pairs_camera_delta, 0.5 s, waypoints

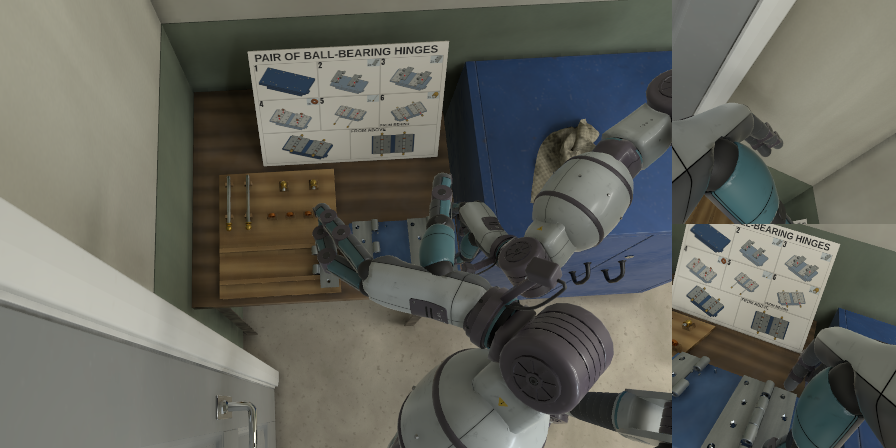R 247 29 1316, -30 29 91, -5 -96 29, 43, tips 22 14 153, 21 101 155, 8 54 93. L 55 -24 715, -18 -77 61, 96 -28 -7, 119, tips 21 14 152, 30 -130 154, 6 -130 154. Base. Camera 1385, 0 -29 -96

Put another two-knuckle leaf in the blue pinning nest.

R: position x=-189 y=+18 z=-7 rotation rx=-0.3 ry=-9.8 rz=+3.0 grip=+3 thumb thumb_x=+0 thumb_y=-2 thumb_z=+0 index index_x=+0 index_y=+2 index_z=+0 middle middle_x=+0 middle_y=+0 middle_z=-1 | L: position x=+0 y=+0 z=+0 rotation rx=+0.1 ry=+0.0 rz=-0.1 thumb thumb_x=+0 thumb_y=+0 thumb_z=+0 middle middle_x=+0 middle_y=+0 middle_z=+0 | base forward=+0 left=+0 turn_left=+0.0
